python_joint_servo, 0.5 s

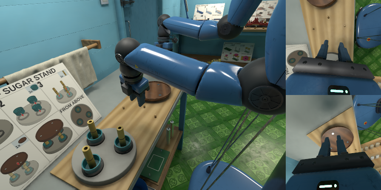R joints 18 13 85 10 -102 -87, 497 -307 145, -1 19 -98, -94 32 7, 24. L joints -13 2 98 16 -88 86, 470 62 144, 13 -31 -94, -93 28 -22, 34. Torso joints 774. Base. Camera 212 497 477, 40 -75 -53, -90 -43 -7
right.servo_j([0.307, 0.235, 1.483, 0.180, -1.782, -1.512])
right.gripper.move(0.024)
left.servo_j([-0.229, 0.038, 1.703, 0.274, -1.531, 1.501])
left.gripper.move(0.034)
torso.move(0.774)
base.move(0.000, 0.000, 0.000)

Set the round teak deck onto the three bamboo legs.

right.servo_j([0.327, 0.271, 1.370, 0.223, -1.725, -1.174])
left.servo_j([-0.338, 0.078, 1.619, 0.255, -1.467, 1.328])
